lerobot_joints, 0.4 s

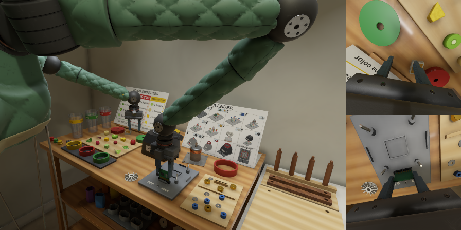R joints -64 107 10 134 49 -48 90, 380 -438 63, 0 -1 -100, -31 -95 1, 49. L joints 77 12 -107 74 -98 67 -101, 825 -85 50, 0 0 -100, -24 97 0, 54. Torso joints 921. Base. Camera -314 -654 524, 93 25 -28, 27 -96 3
{"right_j1.pos": -63.9, "right_j2.pos": 106.5, "right_j3.pos": 9.8, "right_j4.pos": 134.3, "right_j5.pos": 48.6, "right_j6.pos": -48.4, "right_j7.pos": 90.3, "right_grip.pos": 45, "left_j1.pos": 77.2, "left_j2.pos": 12.2, "left_j3.pos": -107.3, "left_j4.pos": 74.1, "left_j5.pos": -97.7, "left_j6.pos": 67.2, "left_j7.pos": -100.7, "left_grip.pos": 49, "t1.pos": 921.1, "forward.pos": 0.0, "left.pos": 0.0, "turn_left.pos": 0.0}

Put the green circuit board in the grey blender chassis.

{"right_j1.pos": -64.3, "right_j2.pos": 106.6, "right_j3.pos": 10.0, "right_j4.pos": 133.8, "right_j5.pos": 49.2, "right_j6.pos": -47.3, "right_j7.pos": 89.9, "right_grip.pos": 41, "left_j1.pos": 77.2, "left_j2.pos": 12.1, "left_j3.pos": -107.3, "left_j4.pos": 74.1, "left_j5.pos": -97.7, "left_j6.pos": 67.2, "left_j7.pos": -100.7, "left_grip.pos": 49, "t1.pos": 921.0, "forward.pos": 0.0, "left.pos": 0.1, "turn_left.pos": 0.0}
